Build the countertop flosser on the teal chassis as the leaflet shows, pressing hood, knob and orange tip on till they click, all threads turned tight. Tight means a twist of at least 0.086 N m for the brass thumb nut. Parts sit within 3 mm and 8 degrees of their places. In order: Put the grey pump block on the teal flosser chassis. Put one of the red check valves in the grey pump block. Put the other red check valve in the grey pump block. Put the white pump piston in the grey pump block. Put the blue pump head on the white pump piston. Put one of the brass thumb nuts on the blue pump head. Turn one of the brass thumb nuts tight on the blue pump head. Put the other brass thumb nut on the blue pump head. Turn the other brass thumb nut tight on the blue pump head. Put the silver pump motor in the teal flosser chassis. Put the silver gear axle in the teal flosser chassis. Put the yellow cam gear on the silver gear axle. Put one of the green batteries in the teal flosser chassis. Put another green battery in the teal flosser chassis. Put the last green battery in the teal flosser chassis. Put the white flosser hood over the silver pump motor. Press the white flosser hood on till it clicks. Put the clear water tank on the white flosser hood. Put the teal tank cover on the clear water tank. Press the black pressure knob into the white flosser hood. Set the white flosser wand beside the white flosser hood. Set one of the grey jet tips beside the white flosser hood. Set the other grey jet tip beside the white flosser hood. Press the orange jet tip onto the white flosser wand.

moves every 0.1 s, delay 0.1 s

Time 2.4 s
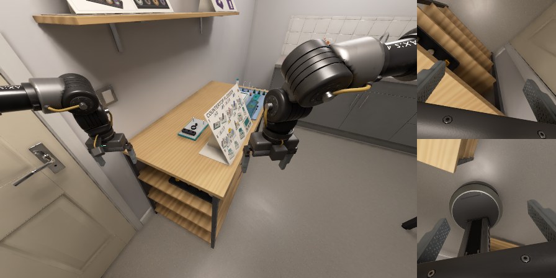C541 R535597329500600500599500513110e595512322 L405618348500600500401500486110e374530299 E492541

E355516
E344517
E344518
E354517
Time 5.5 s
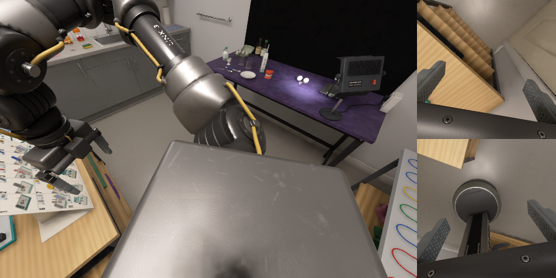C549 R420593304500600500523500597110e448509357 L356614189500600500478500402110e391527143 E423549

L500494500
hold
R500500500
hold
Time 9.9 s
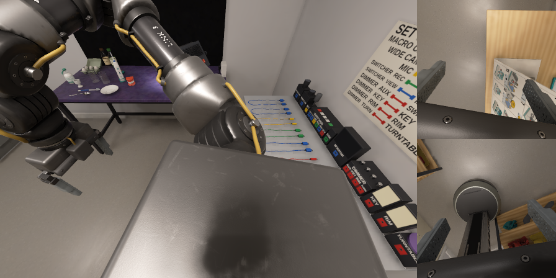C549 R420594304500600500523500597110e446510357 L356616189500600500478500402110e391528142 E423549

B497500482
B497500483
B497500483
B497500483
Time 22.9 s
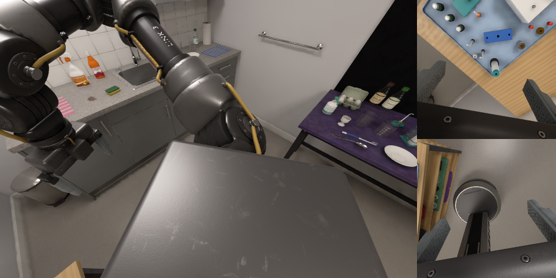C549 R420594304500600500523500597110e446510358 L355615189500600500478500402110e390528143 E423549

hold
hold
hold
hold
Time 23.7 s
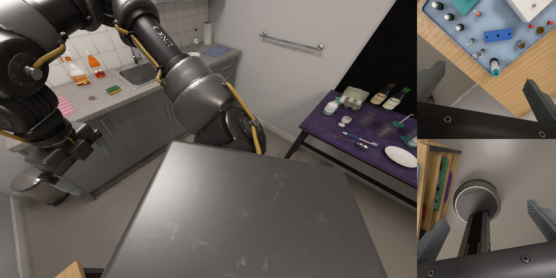C549 R420594304500600500523500597110e448510358 L356616190500600500478500403110e391528143 E423549

E570503
E598504
E622505
E644506
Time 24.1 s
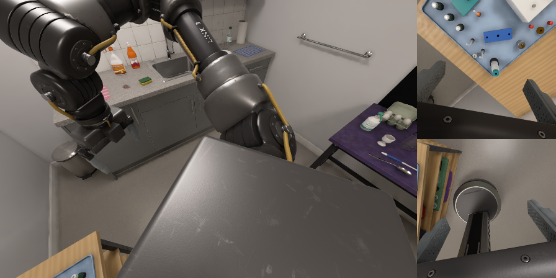C549 R439594320500600500545500589110e478510366 L349615224500600500455500410110e372528170 E436549

E661507
E674507
E682507
E684507
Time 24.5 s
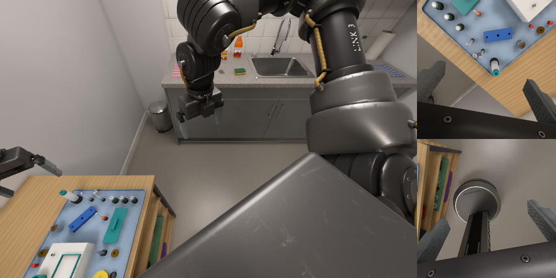C551 R501593338500600500589500546110e559509351 L371615312500600500411500454110e358528255 E472551

E680507
E670507
E655506
E636506
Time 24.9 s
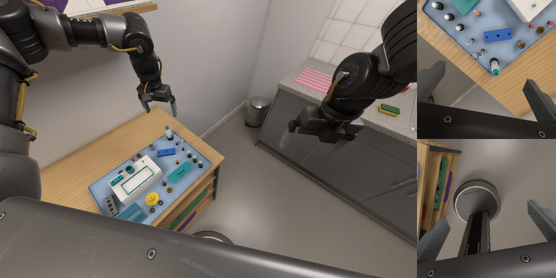C553 R570593307500600500596500472110e622509277 L459615377500600500404500527110e411527344 E516552

E613505
E587504
E557502
hold
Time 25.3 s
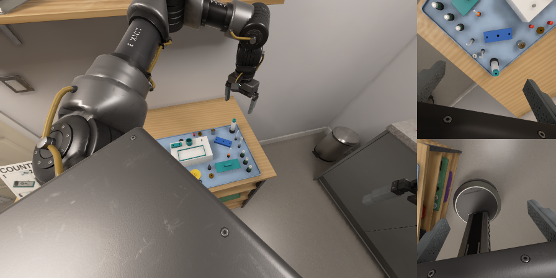C554 R596593260500600500570500428110e626509209 L535614377500600500430500572110e477527373 E545554

hold
hold
hold
hold
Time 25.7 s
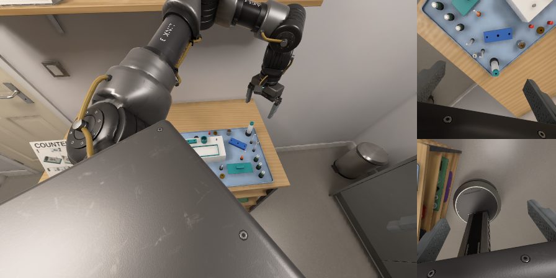C554 R598593250500600500562500421110e623508195 L550614372500600500438500578110e491527374 E552554

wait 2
L491504499500503500500
L481509497500507500500
L473513497500512500500
L470514496500517500460
L469514497500520500460
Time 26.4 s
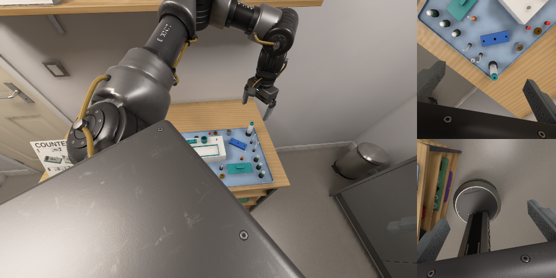C554 R598593250500600500562500421110e623508195 L544617371500600500444500583110e486528376 E552554

L470514496500521500460
L471514496500521500460
L471514495500521500460
L470514496500521500473e478505504
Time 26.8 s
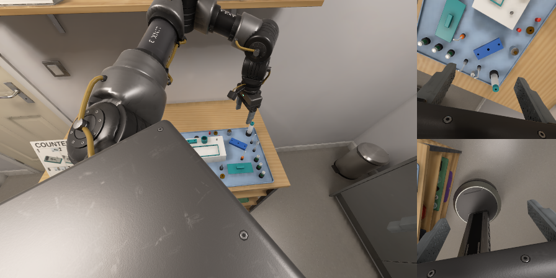C554 R598593250500600500562500421110e623508195 L533622370500600500469500595076e477531379 E552554

L470514496499521500500
L471514496500521500500
L470514496500522500500
L471514496500522500500
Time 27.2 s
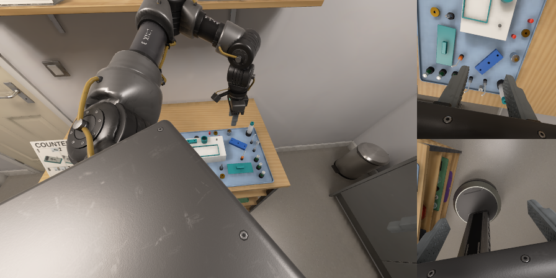C554 R598593250500600500562500421110e623508195 L522628369500600500496500600049e467533381 E552554

L471514496500521501500
L471514496500521501500
L470514496500521500500
L471514496500521500500
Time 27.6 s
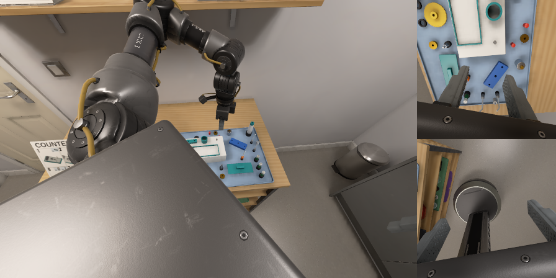C554 R598593250500600500562500421110e623508195 L511633367500600500524500597049e458537382 E552554

L470514496500521500500e471518500
L471514496500521500500
L470514497500521500500
L470514496500521500500
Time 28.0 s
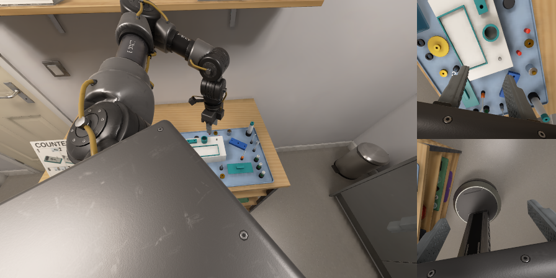C554 R598593250500600500562500421110e623508195 L499639366500600500550500587049e447543382 E552554

L470514496500521500500
L471514496500521500500
L471514496500521500500
L470514496500522500500
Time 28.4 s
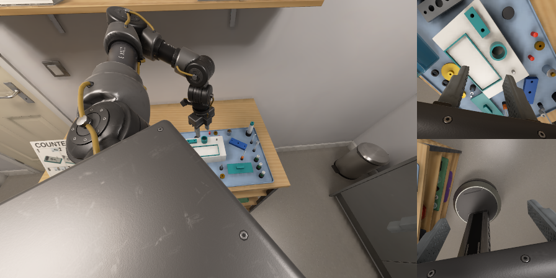C554 R598593250500600500562500421110e623508195 L488644365500600500572500570049e436548381 E552554

L470514496500522500500
L471514496500521500500e469515489
Re500501499 L471514496500521500500e469516487
L471514496500521500500
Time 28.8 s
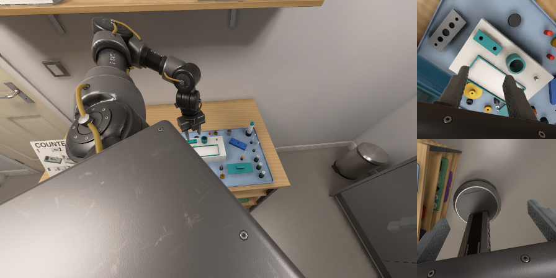C554 R598592250500600500562500421110e623508195 L477649363500600500589500546049e425553377 E552554

L470514496501522500500
L471516496501522500500
L471516496500521500500
L470518496500519500500
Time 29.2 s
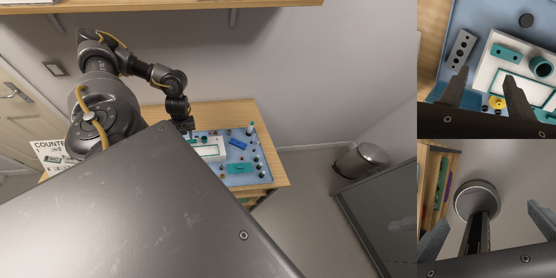C554 R598592250500600500562500421110e623508195 L466655362500600500598499520049e413557371 E552554

L471520497500517500500
L479521497500512500500
L487519498500507500500
L495512500
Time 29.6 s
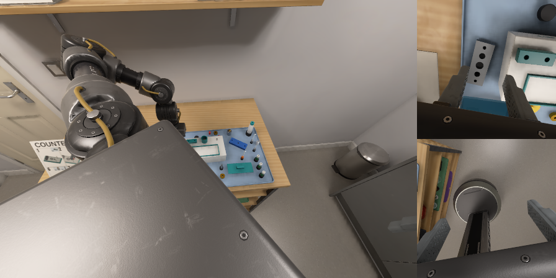C554 R599592250500600500562500421110e623508195 L456662361500600500600500498049e405559366 E552554

hold
hold
hold
hold
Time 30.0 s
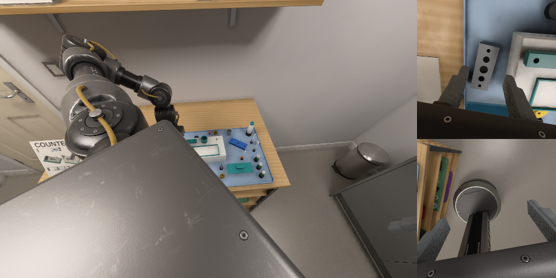C554 R598592250500600500562500421110e623508195 L454665360500600500600500495049e404559366 E552554

L500506500
L500515500500501500500
L500526500
L501533500e519509511
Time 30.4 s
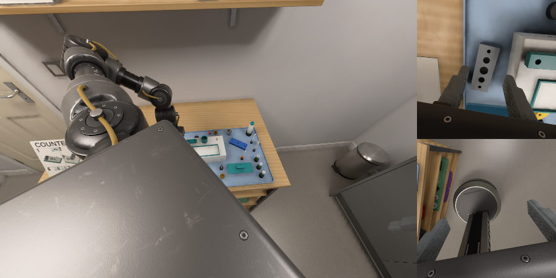C554 R599592250500600500562500421110e623508195 L455667361500600500600500495049e406560367 E552554

L500536500e519514510
L500534500e517518507
L500526500e512514505
L500517499
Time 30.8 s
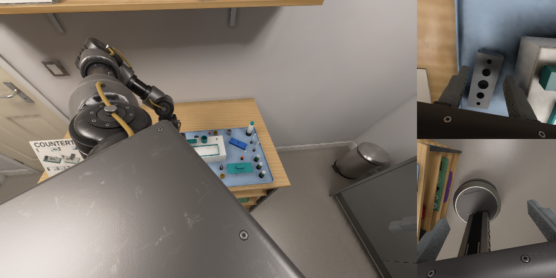C554 R598592250500600500562500421110e623508195 L454680360500600500600500495049e413564371 E552554

L500508499
hold
hold
L500499500500500500483
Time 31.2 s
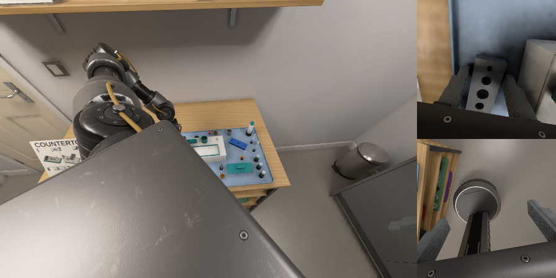C554 R598592250500600500562500421110e623508195 L455685360500600500600500495049e415567372 E552554

hold
L500500500
hold
hold
hold
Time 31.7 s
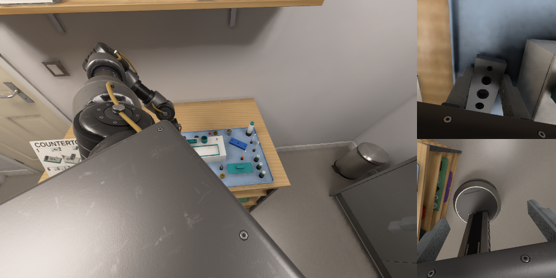C554 R598592250500600500562500421110e623508195 L455685360500600500600500495037e415567372 E552554

hold
L500500500500500500490
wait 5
L499491500
L498481501
L495472503
L492468506500499500500
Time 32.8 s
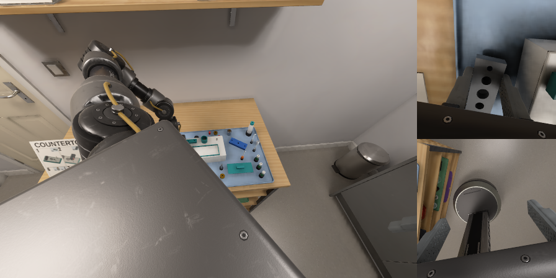C554 R598592250500600500562500421110e623508195 L454680361500600500600500495037e413565371 E552554

L485470509
L480474514500498501500
L472481519500498500500
L466486523500497500500
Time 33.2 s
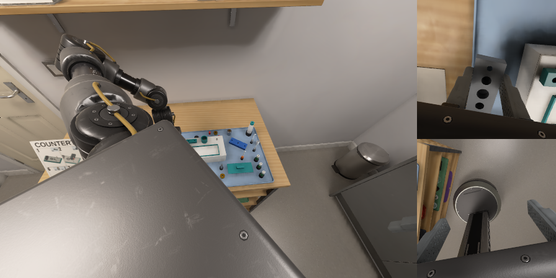C554 R598592250500600500562500421110e623508195 L448670365500600500600500496037e403559365 E552554

L459491527500497500500
L456495530500497500500
L452497531500496500500e481492482
L450498531501496500500e483495483
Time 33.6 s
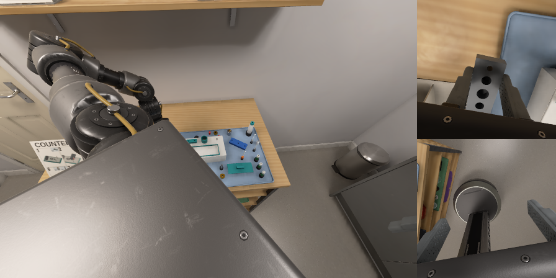C554 R599592250500600500562500421110e623508195 L433666375500600499600500500037e394554357 E552554

L449498528501496501500e485496484
L447497527501496501500
L446497523500496500500
L445497519500497500500
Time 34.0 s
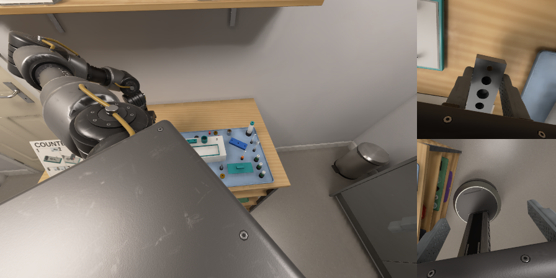C554 R598592250500600500562500421110e623508195 L414666386500600500600500506037e388552351 E552554

L442497513500497501500
L443498509501497501500
L447501505501497500500
L454505503501497500500e498505497
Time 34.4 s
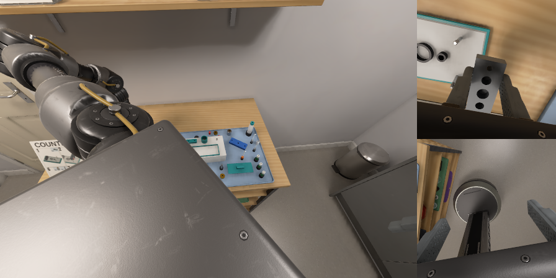C554 R598592250500600500562500421110e623508195 L392665391500600500600500510037e386550348 E552554

L469509502500498500500
L484511501
L496507501
L499503500
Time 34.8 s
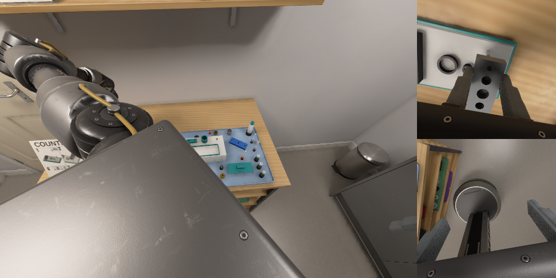C554 R599591250500600500562500421110e623508195 L382668392500600500599500512037e386552348 E552554

hold
hold
hold
L500504500
